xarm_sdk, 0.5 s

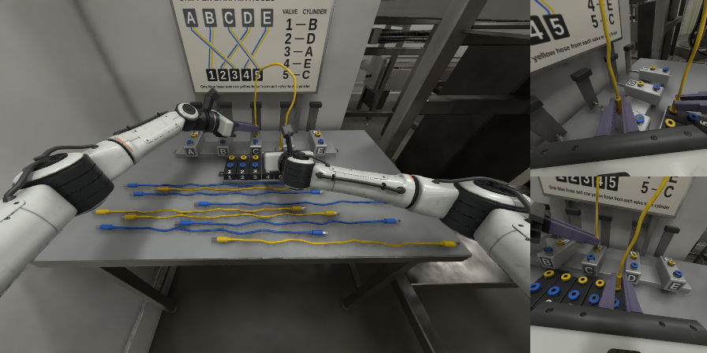R 670 -53 84, 91 7 -41, 8 -100 0, 12. L 783 44 115, 57 -71 -42, -78 -62 1, 12. Base. Head 0 43. Camera 152 0 442, 73 0 -68, 0 -100 0
right.set_servo_cartesian([669.6, -53.4, 83.9, 179.6, -65.6, 4.8])
right.set_gripper_position(81)
left.set_servo_cartesian([783.0, 43.9, 114.5, 179.0, -65.3, -50.4])
left.set_gripper_position(82)
base.move(0.0, 0.0, 0.0)
head.move(0.0, 42.9)

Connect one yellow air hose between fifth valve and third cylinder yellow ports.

right.set_servo_cartesian([669.1, -53.2, 59.5, 179.6, -64.9, 4.8])
right.set_gripper_position(49)
left.set_servo_cartesian([783.6, 43.2, 90.4, 179.1, -65.1, -50.5])
left.set_gripper_position(47)
base.move(-0.2, 0.0, 0.0)
